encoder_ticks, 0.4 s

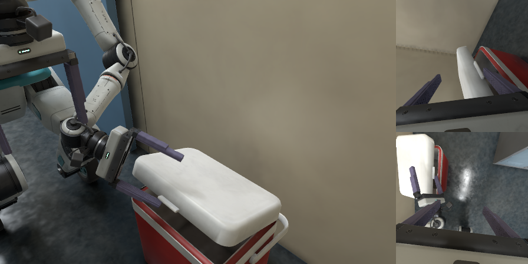R joints 86 17 -80 80 -95 98 -117, 505 -55 643, 0 0 -100, 0 -100 0, 128. L joints 31 11 -72 74 -36 -83 30, 583 149 441, 83 43 -35, -15 -43 -89, 128. Torso joints 53. Camera 1034 -186 940, -60 59 -54, 70 71 -1
3028,2237,1141,2962,964,3166,718,128,2402,2176,1229,2891,1633,1106,2387,128,53

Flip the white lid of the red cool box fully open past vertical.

3027,2238,1140,2962,963,3165,718,128,2393,2231,1310,3033,1665,1026,2442,59,54
